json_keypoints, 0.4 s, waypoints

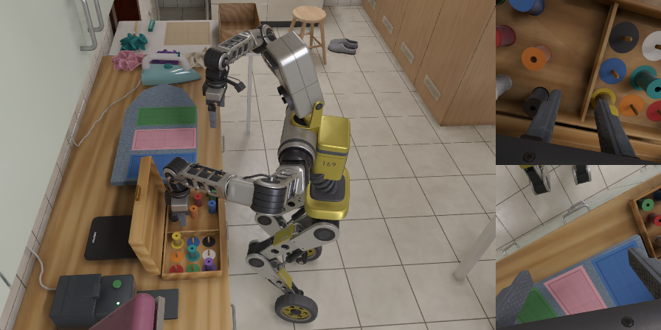R 336 59 260, 0 0 -100, 0 100 0, 110. L 377 380 84, 0 0 -100, -26 97 0, 40. Base. Camera 51 1153 1128, 11 -70 -70, -98 -18 3
{"right": {"points": [336.2, 59.0, 380.4, 336.2, -6.0, 260.4, 336.2, 124.0, 260.4]}, "left": {"points": [376.8, 379.9, 204.1, 369.1, 409.1, 84.2, 384.6, 351.5, 84.0]}, "base": [0.0, 0.0, 0.000]}

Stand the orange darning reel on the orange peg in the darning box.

{"right": {"points": [336.3, 58.8, 380.4, 336.4, -6.2, 260.4, 336.3, 123.8, 260.4]}, "left": {"points": [366.2, 326.0, 200.0, 358.5, 354.8, 80.0, 373.9, 297.2, 80.0]}}
